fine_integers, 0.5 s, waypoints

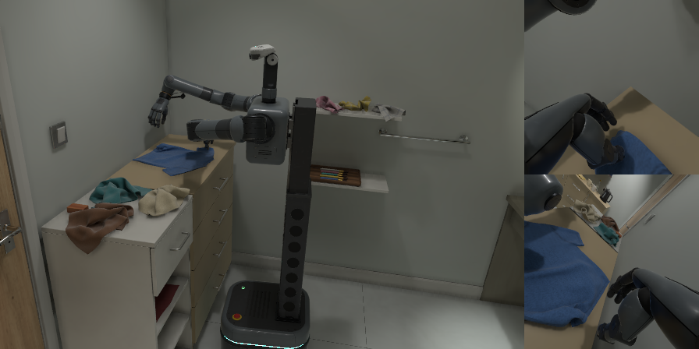R 665 -363 1106, 14 -3 -99, 22 97 0, 47, tips 16 15 124, 26 79 125, 6 78 125, -15 78 121. L 402 -405 989, -3 -34 -94, 8 94 -34, 37, tips 17 -20 124, 26 -73 125, 6 -74 124, -15 -73 121. Base. Camera -64 1776 1735, 7 -92 -38, -99 -9 5
66467,-36323,110621,3371,29828,-186,4731,1643,1459,12382,2642,7850,12485,560,7830,12450,-1540,7842,12127,40178,-40489,98935,-1259,-30776,5462,3684,1678,-2015,12369,2594,-7340,12458,560,-7356,12420,-1492,-7300,12077,0,0,0

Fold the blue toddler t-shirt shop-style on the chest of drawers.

67194,-34244,110566,3497,29761,-215,2964,1646,2407,12388,2508,6895,12487,560,6958,12451,-1408,6895,12132,40672,-38002,104169,-1329,-31061,4134,3651,1677,-1968,12370,2602,-7318,12455,560,-7341,12414,-1464,-7310,12072,10,0,0
